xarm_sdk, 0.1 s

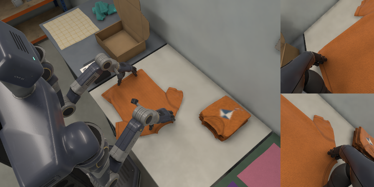R 425 -128 19, -6 0 -100, 100 0 -6, 96, tips 15 -12 123, 21 106 124, 4 107 125, -13 107 122, -28 104 102. L 453 204 19, -6 0 -100, -100 0 6, 96, tips 15 12 123, 21 -106 124, 4 -107 125, -13 -107 121, -28 -104 103. Base. Camera 117 -515 1046, 27 48 -83, 80 -60 -8
right.set_servo_cartesian([424.8, -127.9, 18.9, -176.6, 0.3, 90.1])
right.set_gripper_position(850)
right.move_thumb(15.5, -12.0, 122.9)
right.move_index(21.0, 106.2, 124.0)
right.move_middle(4.5, 106.5, 125.3)
right.move_ring(-12.5, 106.6, 122.0)
right.move_little(-27.8, 104.1, 102.4)
left.set_servo_cartesian([453.4, 204.1, 19.5, 176.4, -0.1, -90.3])
left.set_gripper_position(850)
left.move_thumb(15.3, 12.3, 123.0)
left.move_index(21.5, -105.6, 124.3)
left.move_middle(4.2, -106.9, 125.4)
left.move_ring(-12.8, -106.7, 121.2)
left.move_little(-27.8, -103.6, 102.6)
base.move(0.0, 0.0, 0.0)

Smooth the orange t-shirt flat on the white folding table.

right.set_servo_cartesian([446.4, -127.8, 16.5, -175.9, 0.2, 90.1])
right.set_gripper_position(845)
right.move_index(21.0, 106.2, 124.4)
right.move_middle(4.7, 107.5, 125.4)
right.move_little(-27.8, 104.6, 102.3)
left.set_servo_cartesian([476.1, 204.2, 16.9, 176.1, -0.1, -90.2])
left.move_thumb(15.5, 11.7, 123.6)
left.move_index(21.4, -105.6, 124.6)
left.move_middle(4.0, -108.3, 125.5)
left.move_ring(-12.7, -106.9, 121.1)
left.move_little(-28.1, -105.1, 102.2)
base.move(-0.1, 0.0, 0.0)
